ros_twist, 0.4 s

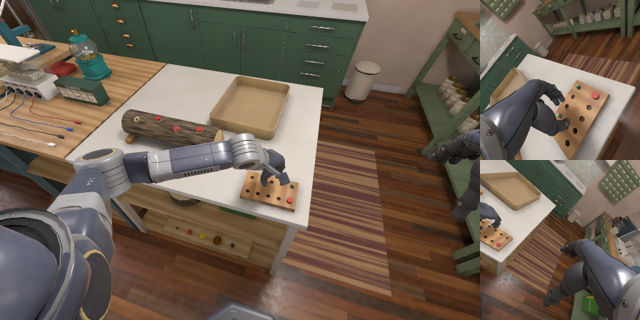R 402 -259 364, 0 0 -100, 100 0 0, 96, tips 15 -12 123, 21 106 124, 4 106 125, -13 107 122, -28 104 102. L 527 37 93, 0 -1 -100, -88 47 -1, 36, tips 15 -21 124, 24 -72 125, 6 -72 126, -10 -40 66, -21 -40 59. Camera 108 20 669, 62 18 -77, 27 -96 0

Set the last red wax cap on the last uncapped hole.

right_twist: {linear: {x: 0.000, y: -0.001, z: 0.000}, angular: {x: 0.00, y: 0.00, z: 0.00}}
right_gripper: {position: 0.096}
right_thumb: {thumb_x: 0.000, thumb_y: 0.000, thumb_z: 0.000}
right_index: {index_x: 0.000, index_y: 0.000, index_z: 0.000}
right_middle: {middle_x: 0.000, middle_y: 0.000, middle_z: 0.000}
right_ring: {ring_x: 0.000, ring_y: 0.000, ring_z: 0.000}
right_little: {little_x: 0.000, little_y: 0.000, little_z: 0.000}
left_twist: {linear: {x: -0.046, y: -0.158, z: -0.056}, angular: {x: 0.02, y: 0.00, z: -0.29}}
left_gripper: {position: 0.035}
left_thumb: {thumb_x: 0.000, thumb_y: 0.000, thumb_z: 0.000}
left_index: {index_x: 0.000, index_y: 0.000, index_z: 0.000}
left_middle: {middle_x: 0.000, middle_y: 0.000, middle_z: 0.000}
left_ring: {ring_x: 0.000, ring_y: 0.000, ring_z: 0.000}
left_little: {little_x: 0.000, little_y: 0.000, little_z: 0.000}
